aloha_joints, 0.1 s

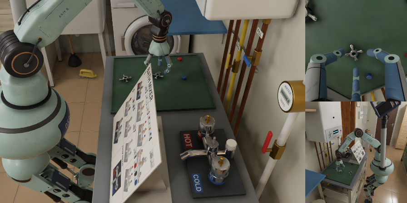R joints -32 42 92 -7 40 17, 443 292 54, -1 -1 -100, 94 35 -1, 62, tips 0 -39 146, 34 20 146, -34 19 147. Torso joints 269. Base. Camera 349 -807 827, 4 75 -66, 100 -6 0
[-0.556, 0.738, 1.599, -0.120, 0.695, 0.289, 0.43, 0.000, -0.039, 0.146, 0.034, 0.020, 0.146, -0.034, 0.019, 0.147, 0.269, 0.000, 0.000, 0.000]

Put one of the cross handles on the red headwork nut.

[-0.552, 0.782, 1.587, -0.124, 0.663, 0.289, 0.37, 0.000, -0.034, 0.147, 0.030, 0.018, 0.146, -0.029, 0.017, 0.147, 0.269, 0.000, 0.000, 0.000]
